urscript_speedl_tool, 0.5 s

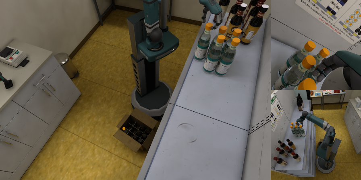R 321 591 747, 2 100 1, 62 0 -78, 49, tips 15 15 124, 21 80 125, 4 78 126. Base. Camera 2104, -8 85 53, 100 10 0

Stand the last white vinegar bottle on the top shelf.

speedl(in_tool([-0.182, 0.000, -0.055, 0.03, -0.01, 0.45]), a=5)
rq_move(129)
set_thumb([0.000, 0.000, 0.000])
set_index([0.000, 0.000, 0.000])
set_middle([0.000, -0.002, 0.000])
set_base([0.000, 0.000, 0.000])
